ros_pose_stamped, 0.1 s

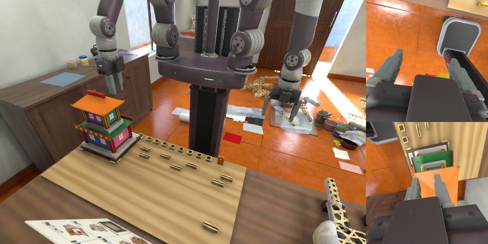R 384 -246 1065, 0 -1 -100, 100 -1 0, 30. L 164 375 983, 1 1 -100, 0 -100 -1, 94. Base. Camera 893 280 1384, -75 -33 -58, -41 91 1
right_pose: {position: {x: 0.3844, y: -0.2462, z: 1.0652}, orientation: {x: 0.709, y: 0.705, z: -0.001, w: 0.004}}
right_gripper: {position: 0.0299}
left_pose: {position: {x: 0.1644, y: 0.3750, z: 0.9831}, orientation: {x: -1.000, y: 0.001, z: -0.004, w: 0.004}}
left_gripper: {position: 0.0940}
base: {forward: 0.0000, left: 0.0000, turn_left: 0.000}

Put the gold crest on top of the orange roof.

right_pose: {position: {x: 0.3718, y: -0.1841, z: 1.0397}, orientation: {x: 0.709, y: 0.705, z: 0.002, w: -0.001}}
left_pose: {position: {x: 0.1646, y: 0.3750, z: 0.9831}, orientation: {x: -1.000, y: 0.001, z: -0.004, w: 0.004}}
